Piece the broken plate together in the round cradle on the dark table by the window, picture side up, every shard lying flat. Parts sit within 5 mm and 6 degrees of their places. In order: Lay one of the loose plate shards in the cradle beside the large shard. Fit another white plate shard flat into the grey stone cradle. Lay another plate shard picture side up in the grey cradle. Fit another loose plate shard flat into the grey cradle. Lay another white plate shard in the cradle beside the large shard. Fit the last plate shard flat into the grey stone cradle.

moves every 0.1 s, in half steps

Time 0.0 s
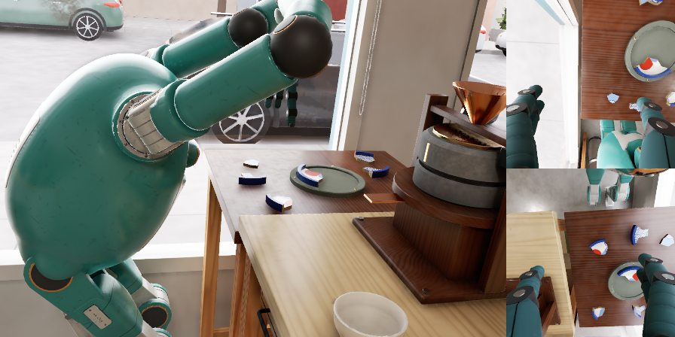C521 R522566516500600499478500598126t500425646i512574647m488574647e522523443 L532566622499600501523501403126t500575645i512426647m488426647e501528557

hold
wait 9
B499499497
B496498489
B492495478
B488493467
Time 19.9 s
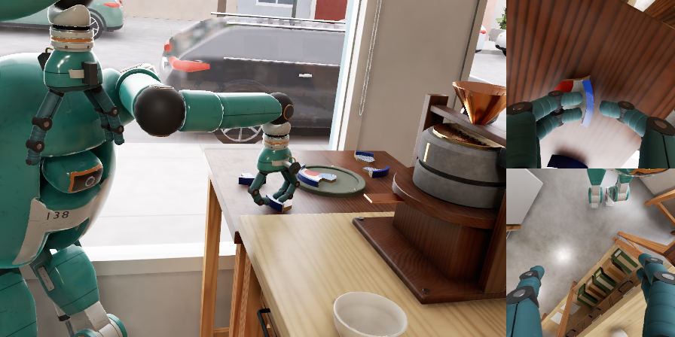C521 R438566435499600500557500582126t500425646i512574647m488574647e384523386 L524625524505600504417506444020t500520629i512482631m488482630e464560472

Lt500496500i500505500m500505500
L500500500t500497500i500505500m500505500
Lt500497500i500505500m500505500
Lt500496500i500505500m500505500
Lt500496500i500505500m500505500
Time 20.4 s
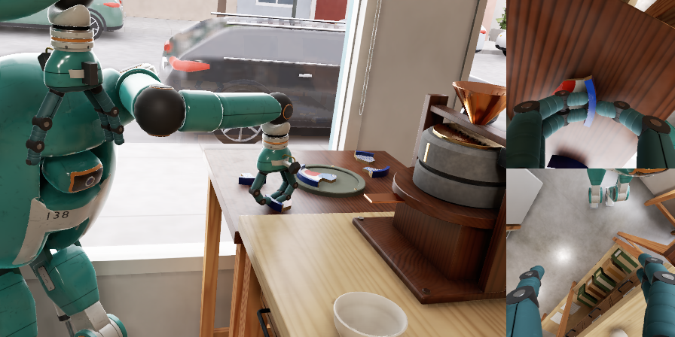C521 R438566435499600500557500582126t500425646i512574647m488574647e384523386 L524625524506600504417507444009t500515630i512489631m488489631e464560472

Lt500500499i500501499m500501499
Lt500497497i500503498m500503498
Lt500494495i500505496m500505496
hold
L500498500t500492496i500506497m500506497
L500488500
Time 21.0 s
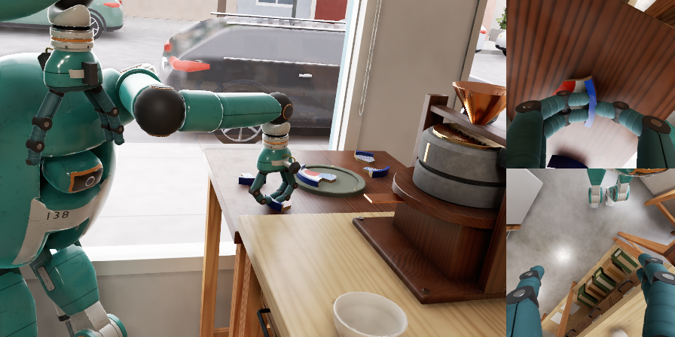C521 R438566435499600500557500582126t500425646i512574647m488574647e384523386 L524625524506600504417507444006t500513629i512491630m488491630e464560472

L501476502
L502464506500504500500
L506452515500510500500
L517450536503526501500
L529454559503544501500e557456533
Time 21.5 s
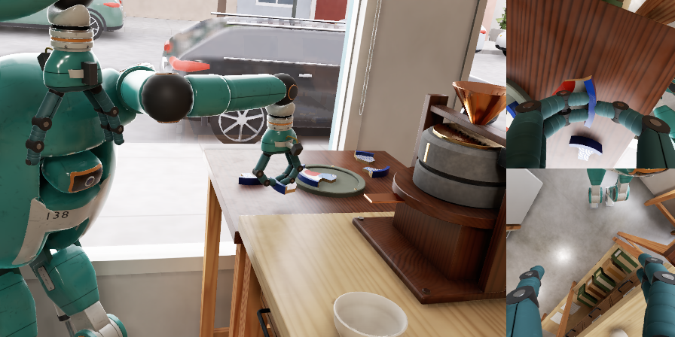C521 R438566435499600500557500582126t500425646i512574647m488574647e384523386 L526614529505600504410507457005t500513629i512491630m488491630e467554474

L542470586503566503500e582454552
L551486607503580503500e598456570
L555498618503586503500e605466586
L557498621503590503500e601474597
L557500621503592503500e591480605
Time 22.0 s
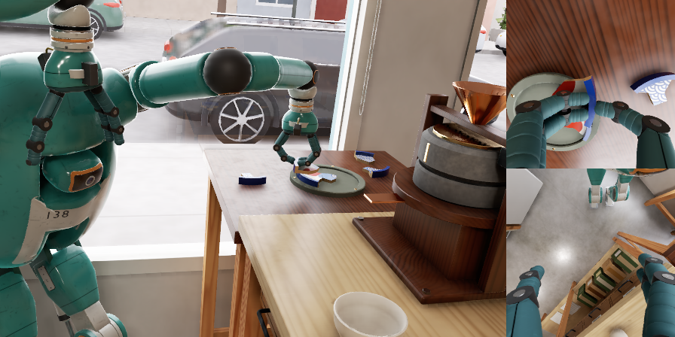C521 R438567435499600500557500582126t500425646i512574647m488574647e384523386 L539611555504600502403503522005t500513629i512491630m488491630e493544494

L557498621502592504500e581484611
L555502616502588506500e570490616
L550506609502582506500e555494611
L541518587502566504500
L530524561501548502500
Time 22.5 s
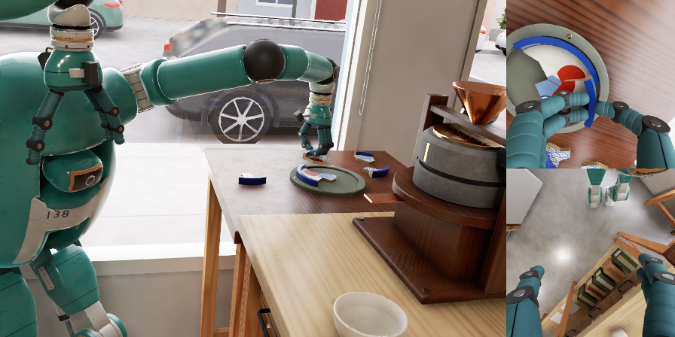C521 R438566435499600500557500582126t500425646i512574647m488574647e384522386 L552612585499600501445499583005t500513629i512491630m488491630e510542523

L516522534501528502500
L506516515500512500500
L502510504
hold
hold
hold
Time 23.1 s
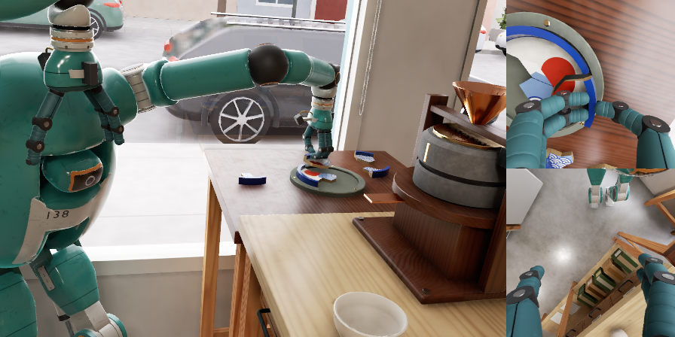C521 R438566435499600500557500582126t500425646i512574647m488574647e384523386 L555616590499600501456498590005t500513629i512491630m488491630e513544529

L501498497500504500500
L505500496500508500500
L505502496500508500500
L503506497
L502506499
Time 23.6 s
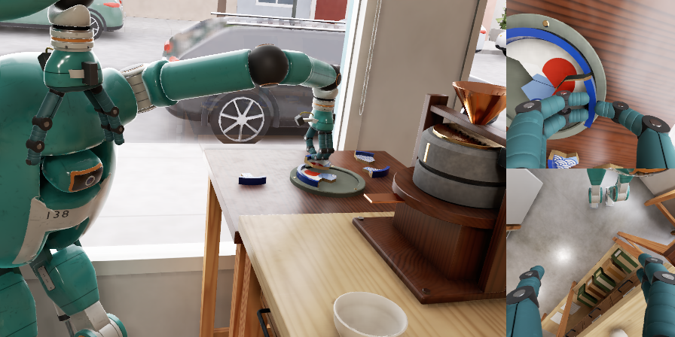C521 R438566435499600500557500582126t500425646i512574647m488574647e384522386 L555617589499600501461498592005t500513629i512491630m488491630e513545528

L500508500
L498508501
L500510500
L500510500
L500508500
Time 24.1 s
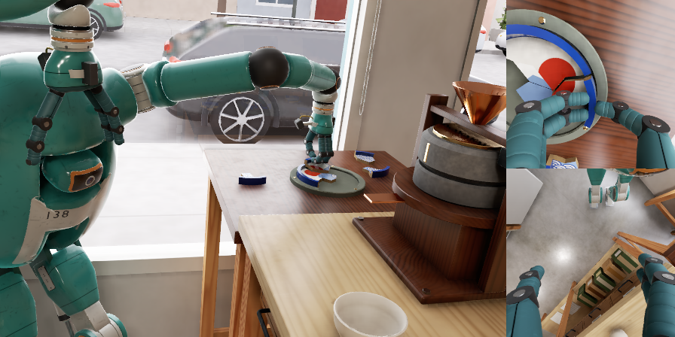C521 R438566435499600500557500582126t500425646i512574647m488574647e384522386 L555620589499600501461498592005t500513629i512491630m488491630e513546528

L500506500500502500500
L502506499500506500500
L503504497500506500500t500494497i500507496
L501502497500504500500
L502504499497504499500
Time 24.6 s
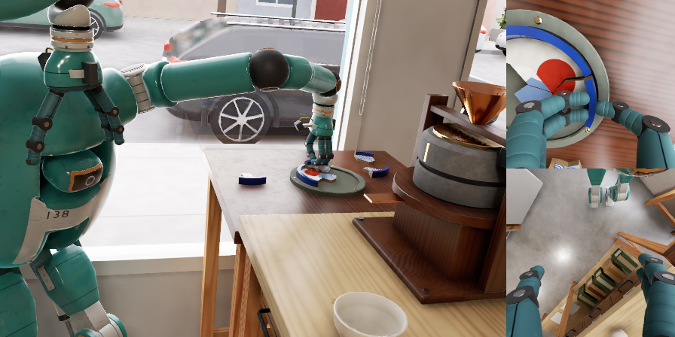C521 R438566435499600500557500582126t500425646i512574647m488574647e384522386 L556621589499600501464498593005t500513629i512491630m488491630e513547528

L501506502492502497500
L497506503490496496500
L492506501490490496500
L491504499492490497500
L496504500
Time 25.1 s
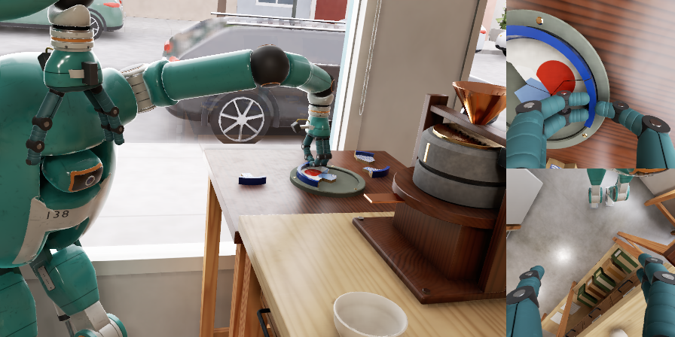C521 R438566435499600500557500582126t500425646i512574647m488574647e384523386 L555623589502600493460507591005t500513629i512491630m488491630e514545532

hold
L500502500
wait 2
L500500500t500496498i500504498m500503498
L500498500t500499500i500501500m500501500
L500496500t500501500i500499500m500499500
L500492500t500503500i500497500m500497500
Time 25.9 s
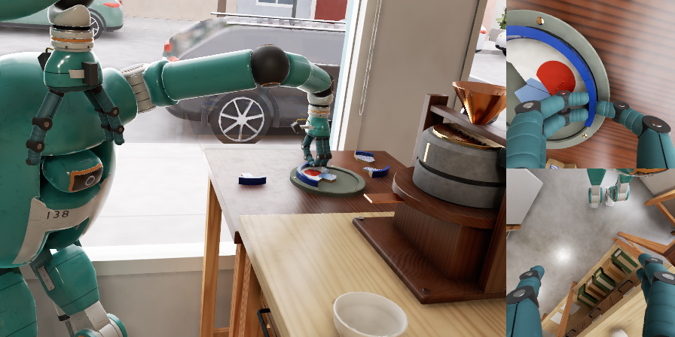C521 R438566435499600500557500582126t500425646i512574647m488574647e384523386 L555623589502600493460507591008t500514630i512490631m488490631e514545532

L500482500t500504499i500496499m500496499
L499470498t500507500i500492499m500492499e493480499
L490456491t500504500i500493500m500493500e486470488
L477448481500502500500e478460474
L456448462502506499500
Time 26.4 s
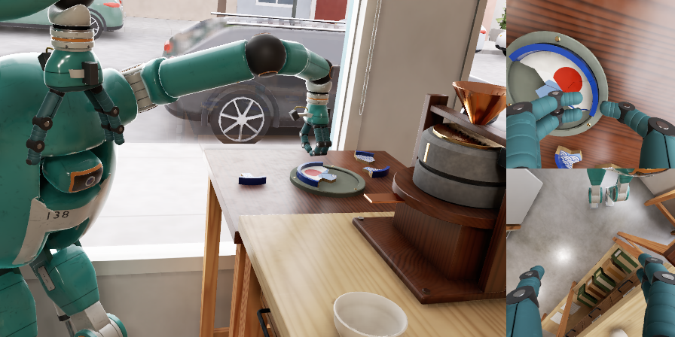C521 R438566435499600500557500582126t500425646i512574647m488574647e384523386 L551612586502600494461507592021t500520629i512482630m488482630e511539529

L436456446504510500500
L421476435505510502500
L414490430505510502500
L413500426505512502500e434476415
L414500428503512501500e430478421
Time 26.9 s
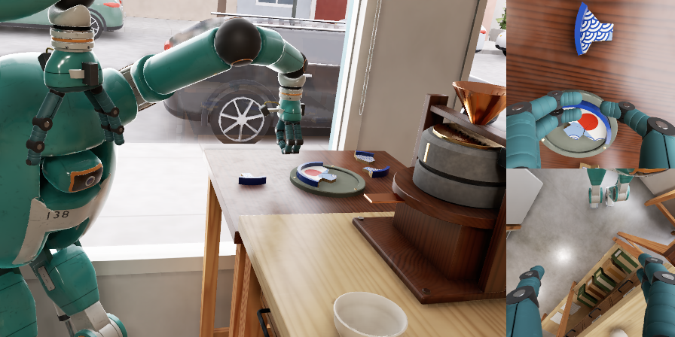C521 R438567435499600500557501582126t500425646i512574647m488574647e384523386 L529608567501600498471502596021t500520629i512482630m488482630e496531506

L418500432503510503500e431488427
L427500439503508503500
L447502455503506503500
L468502474501504502500
L486502488
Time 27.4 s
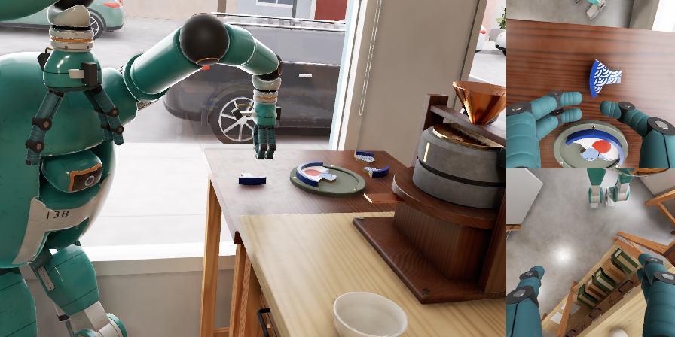C521 R438567435499600500557500582126t500425646i512574647m488574647e384522386 L514608556501600500476500597021t500520629i512482630m488482630e481529492

L497500497
hold
hold
L496516502
L490532502
L488538503501500502500
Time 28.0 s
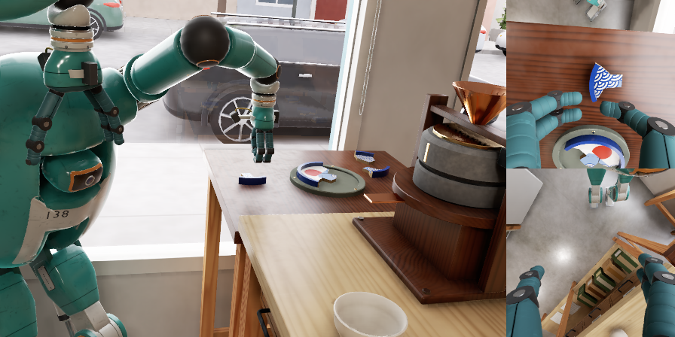C521 R438566435499600500557500582126t500425646i512574647m488574647e384522386 L513610556500600500476500597021t500520629i512482630m488482630e482530491

L488540503
L492544501
L497544499
L500536500
L500528500
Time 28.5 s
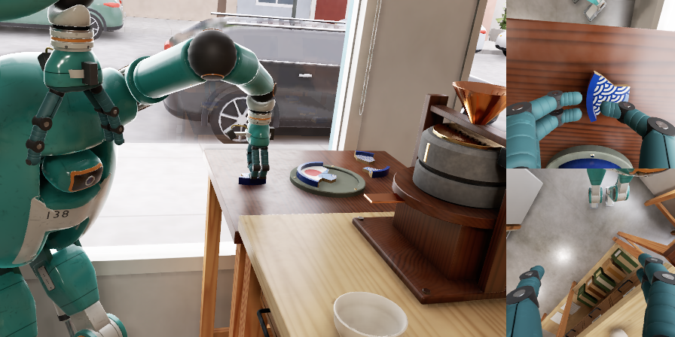C521 R438566435499600500557500582126t500425646i512574647m488574647e384522386 L512621556499600500476500597021t500520629i512482630m488482630e485536491

L500518500
L500510500
hold
L500502500
hold
